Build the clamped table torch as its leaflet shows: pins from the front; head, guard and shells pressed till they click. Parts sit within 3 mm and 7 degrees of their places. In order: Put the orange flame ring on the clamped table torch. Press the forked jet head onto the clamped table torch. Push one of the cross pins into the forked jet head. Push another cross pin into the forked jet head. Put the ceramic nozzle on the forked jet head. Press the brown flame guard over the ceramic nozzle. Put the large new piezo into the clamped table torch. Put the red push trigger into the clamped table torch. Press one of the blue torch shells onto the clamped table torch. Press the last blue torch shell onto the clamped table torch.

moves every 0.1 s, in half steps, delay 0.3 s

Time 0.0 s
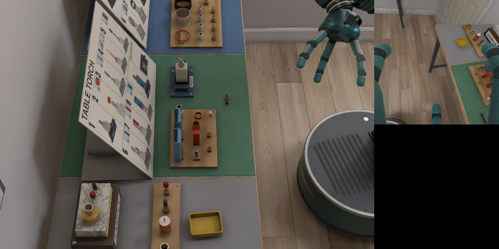C553 R581742466471556422416525549148t500416653i573542653m427542653e642740535

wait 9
R498500500
R486506503t500506500i495497500m505497500
R472514506500502498500t500512500i490494500m510494500
R457526510501508490500i490494500m510494500
R445538511502514482500t500509500i491495500m509495500
R439546511506522473500t500506500i491495500m509495500
R439548511507530467500t500505500i491495500m509495500
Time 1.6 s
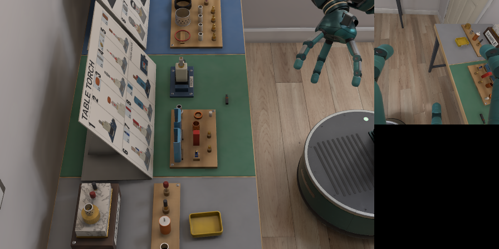C553 R576745467471556423418528551131t500426653i564537653m436537653e639739535

R441548513507538463500t500505500i491495500m509495500
R445544513507542461500t500507500i491495500m509495500
R447540511507546463500t500508500i490495500m510495500
R449540509507548463500t500508500i490494500m510494500
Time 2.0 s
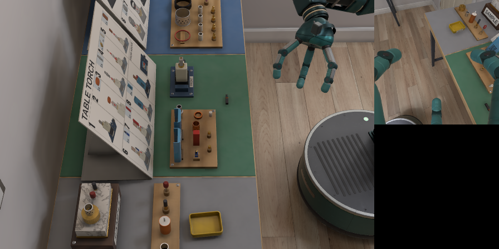C553 R564754469471565430435540564113t500433653i555532653m445532653e633737535

R453538508507550465500t500508500i490494500m510494500
R453536508507552467500t500508499i490494495m510494495
R453538508506552471500t500508499i490494490m510494490
R453538508506554473500t500508500i490494486m510494486
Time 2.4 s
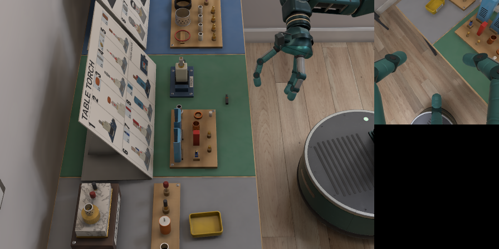C553 R553764472470577444473550582090t500442653i544525653m456525653e629736533

R453538508506556475500t500511496i490494488m510494488
R450538506506556479500t500512492i490494492m510494492
R447542509506556481500t500511489i492495497m508495497
R445544509507556485500t500512488i497498499m503498499
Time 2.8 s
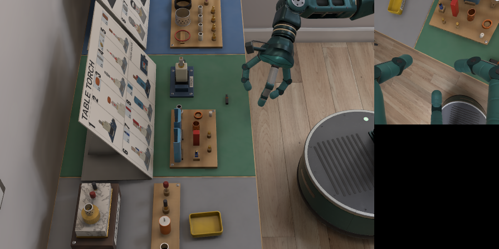C553 R542772474469586460518547586063t500452652i531518642m469518642e627734530

R443546509507554487500t500511492i497498500m503498500
R441546509505548492500t500509495
R443544509504536496500t500506498
R449540509504526498500t500496503i496498498m504498498
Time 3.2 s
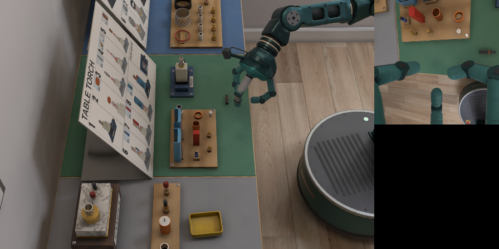C553 R529783477469593479561537570039t500469638i523513637m477513637e620730525

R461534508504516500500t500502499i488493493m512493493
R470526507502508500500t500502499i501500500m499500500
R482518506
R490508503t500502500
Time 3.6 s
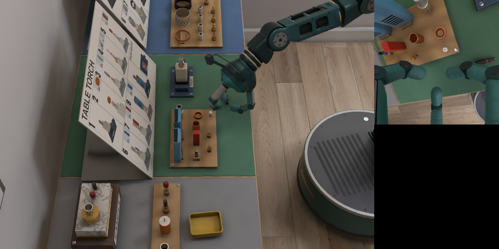C553 R519791479468594487575533557033t500472638i520511636m480511636e608721519

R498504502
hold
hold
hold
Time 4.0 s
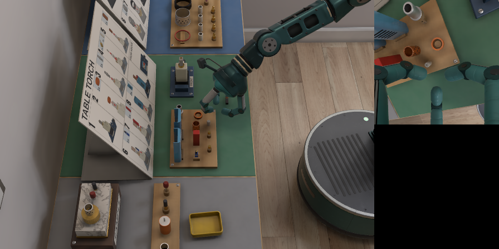C553 R516794480468594488576533556031t500475636i520512636m480512636e602715518

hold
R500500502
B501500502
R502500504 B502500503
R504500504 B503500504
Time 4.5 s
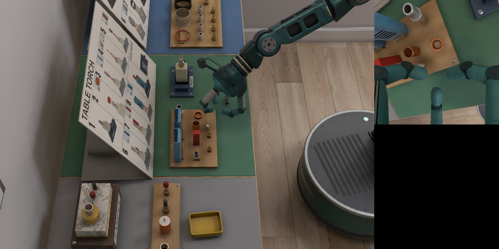C553 R516794480468594488576533556032t500476637i521512636m479512636e603715518

R505502508500502500500 B504500505
R505500510 B505500507
R505500512500502500500 B505500508
R507500515500502500500 B505500508
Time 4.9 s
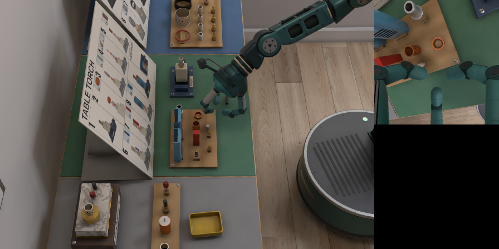C553 R516794479468594488576533556032t500476637i521512636m479512636e604717518

R508500519500502500500 B506500509
R508500521500504500500 B508500510
R506500524500504500500 B509500512
R506502528500504500500 B509500513
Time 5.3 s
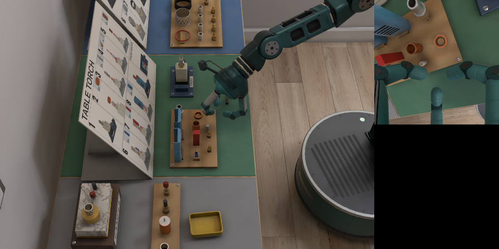C553 R517795478468594487575533557032t500476637i521512636m479512636e606721518

R507500530500504500500 B509500513
R511500531500504500500 B510500514
R509500535500506500500 B511500515
R509500537500506500500 B512500516
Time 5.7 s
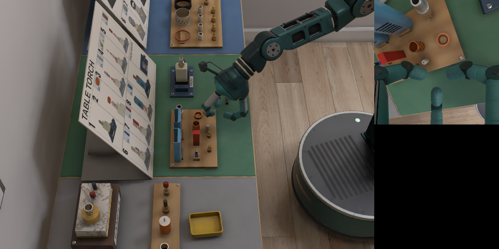C553 R517794477468594487575533557032t500476637i521512636m479512636e607726518

R509500537500506500500 B512500517
R510502541500506500500 B513500518
R508500543500506500500 B513500519
R510500545500506500500 B514500519
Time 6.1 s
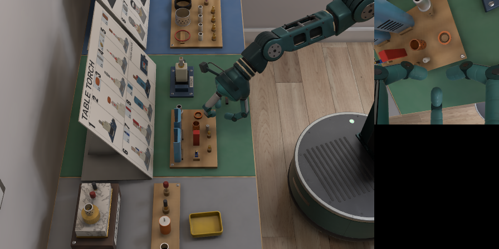C553 R518794476468594487575533558032t500476637i521512636m479512636e609730517

R510500547502506500500 B514500520
R510500549502508500500 B515500521
R511500551500508500500 B515500522
R513502553500508500500 B516500522
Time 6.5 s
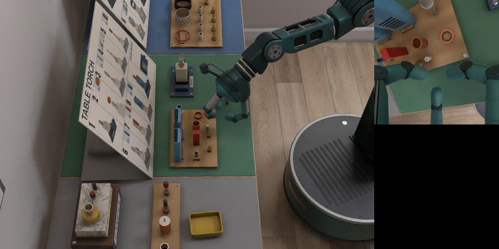C553 R518794475468594487574533559032t500476637i521512636m479512636e610733517

R511502555500508500500 B516500522
R509500555500508500500 B516500523
R511500555500508500500 B516500524
R511500557502508500500 B517501524
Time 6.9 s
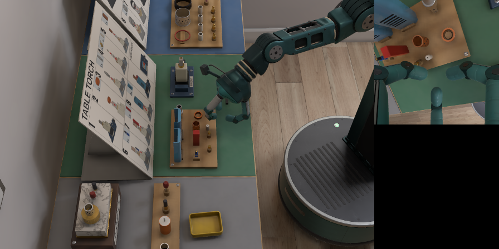C553 R518794474468594486574534559032t500476637i521512636m479512636e611736516

R511500559502510500500 B517501524
R511502561500510500500 B518501523
R510502563500510500500 B518501523
R510500563500510498500 B518501524
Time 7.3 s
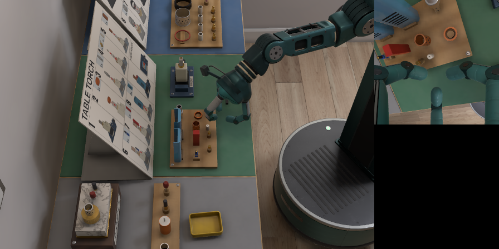C553 R519794473468594486573533559032t500476637i521512636m479512636e612739514

R510500563502510500500 B517501524
R510500563502510500500 B517501524
R512500563500510500500 B518501524
R512500563500508500500 B518501524
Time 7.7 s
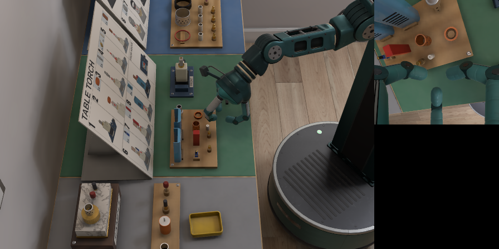C553 R518794473468594486573533559032t500476637i521512636m479512636e612740511

R510500563500510500500 B518501523
R508500564500510500500 B518501523
R510502563502510500500 B517501523
R509500561502510500500 B517501523
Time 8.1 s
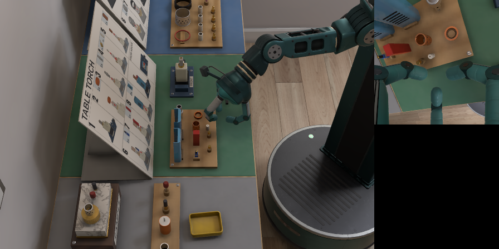C553 R518794473468594486573534560032t500476637i521512636m479512636e613741508

R511500559500510500500 B517501523
R509500559500508500500 B517501523
R509500559502508500500 B516501523
R507500560502510500500 B516500522
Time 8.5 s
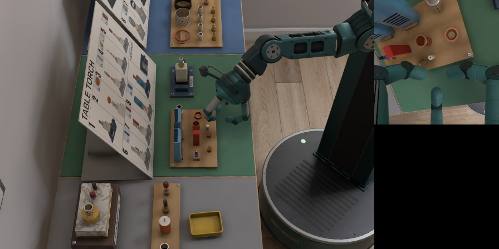C553 R518794473468594486573534560032t500476637i521512636m479512636e614742503

R507502560500510500500 B516500521
R507500560500508500500 B516500522
R509500555502508500500 B515500522
R509500553502508500500 B515500521
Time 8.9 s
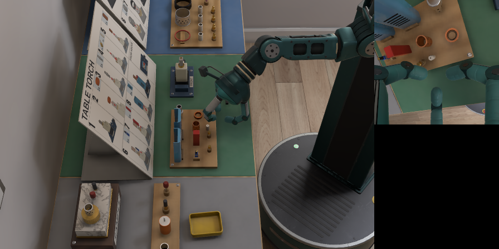C553 R518795473468594486573534560032t500476637i521512636m479512636e614742498

R509500551500508500500 B514500520
R507500552500508500500 B514500519
R506500550500508500500 B513500519
R506500548502508500500 B512500518
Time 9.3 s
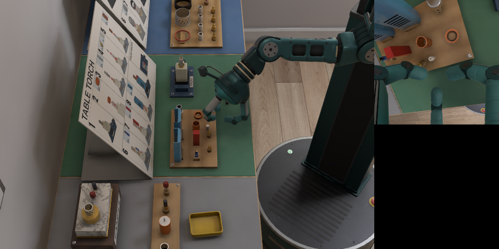C553 R517794473468594486573534560032t500476637i521512636m479512636e614742492

R506500544502508500500 B512500517
R506500544500508500500 B512500516
R506500542500508500500 B511500516
R505500538502506500500 B510500515
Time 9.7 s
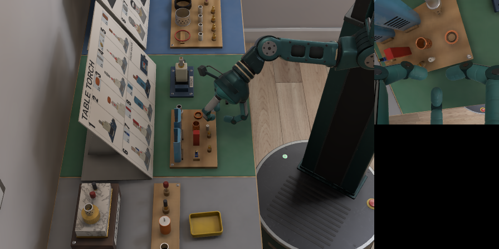C553 R517794473468594486573534560032t500476637i521512636m479512636e614742487

R505500536502506498500 B509500513
R505500536500506498500 B509500512
R503500534500504500500 B508500511
R503500530500504500500 B507500511
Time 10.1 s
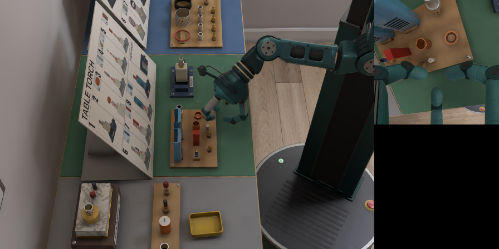C553 R517794474469594487573533559032t500476637i521512636m479512636e613742482

R504500526500504500500 B506500510
R504500524500504500500 B506500508
R502500522500504500500 B505500507
R502500518502504500500 B504500506
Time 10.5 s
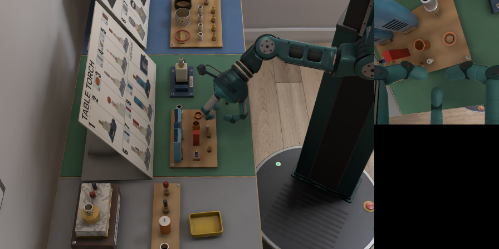C553 R517794474469594486573533559032t500476637i521512636m479512636e612742479

R501500516502504500500 B504500505
R501500514 B503500504
R501500510500502500500 B502500503
R501500506
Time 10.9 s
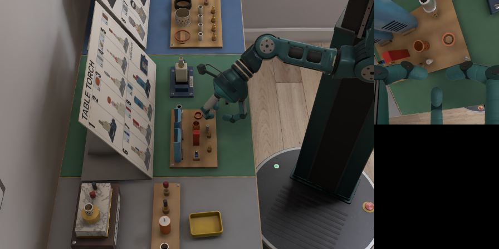C553 R516794475468594487574533559032t500476637i521512636m479512636e612742477

R501500506500502500500
R499500506
hold
hold
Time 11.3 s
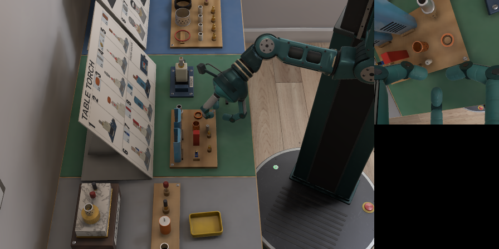C553 R516794475468594487574533558032t500476637i521512636m479512636e612742476

hold
R481488510503502490500
R460478520506506477500
R442484527513514463500
R438504528516518454500
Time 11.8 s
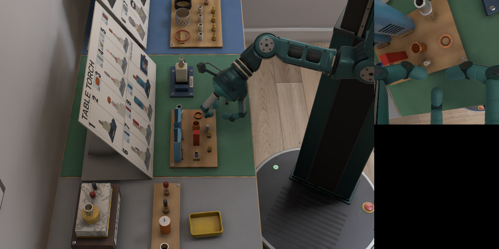C553 R516794476469594487575532558032t500476637i521512636m479512636e609742477

R454532520513514465500
R479554510506506481500
R498546504
R502520500500500500500
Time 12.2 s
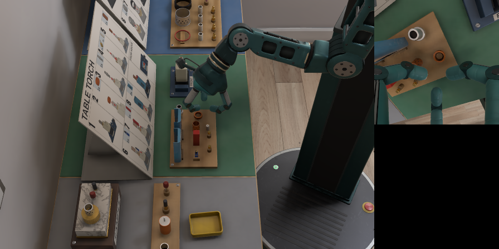C553 R505793482495600498586506551032t500476637i521512636m479512636e587740481

R502504500
hold
hold
hold
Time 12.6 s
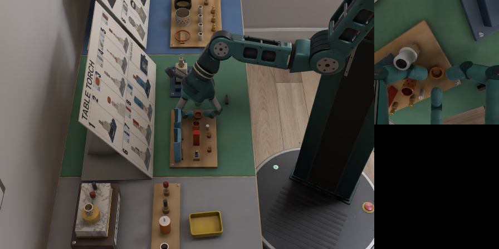C553 R504801483500600500586500550032t500476637i521512636m479512636e584739481

R500510500
R500518500
R500520500
R500520500
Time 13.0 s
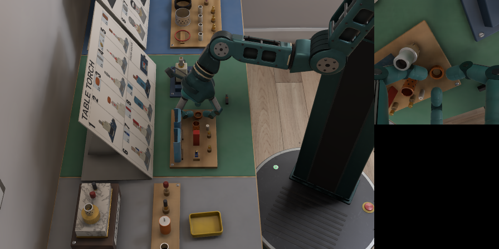C553 R504802483500600500586500550032t500476637i521512636m479512636e584739481

R500516500
R500510500
hold
hold
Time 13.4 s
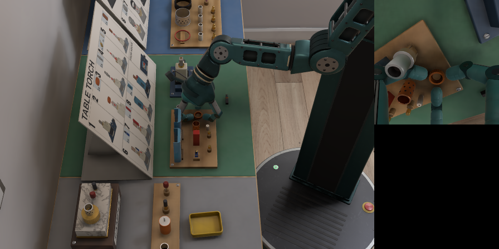C553 R504806483500600500586500550032t500476637i521512636m479512636e584739481

Rt500503500i498499500m502499500
Rt500506500i496498500m504498500
hold
Rt500504500i496498500m504498500
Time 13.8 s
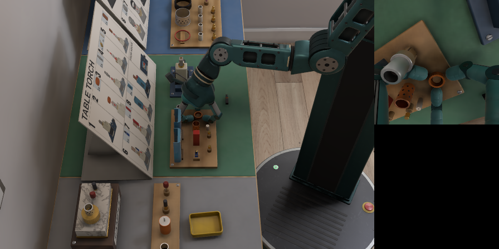C553 R504806483500600500586500550032t500476636i521512636m479512636e584739481

Rt500503500i496498500m504498500
Rt500498500i499500500m501500500
Rt500500498i497499498m503499498
Rt500501498i496498497m504498497
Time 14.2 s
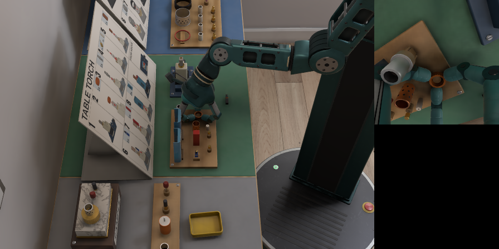C553 R504806483500600500586500550022t500482637i517510636m483510636e584739481

Rt500503499
R500494500
R500486500
R500480500t500502499
R500480500
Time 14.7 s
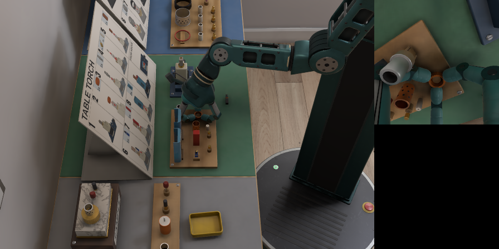C553 R504806483500600500586500550021t500482636i517510635m483510635e584739481

R498480500
R500482500
hold
R500498500500500498500
